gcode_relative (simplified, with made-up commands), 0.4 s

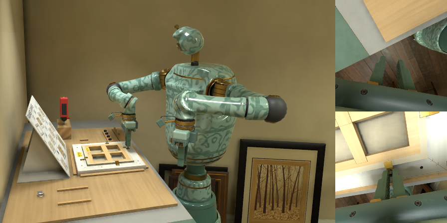R 342 -120 942, 1 3 -100, -18 -98 -3, 8. L 364 398 1044, 0 0 -100, -77 -63 0, 24. Base. Camera 944 1241 1450, -50 -83 -22, -86 51 5

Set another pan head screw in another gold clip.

T1 G91 G1 X1.2 Y0.3 Z5.8 A0.0 B0.0 C0.0 S0.0
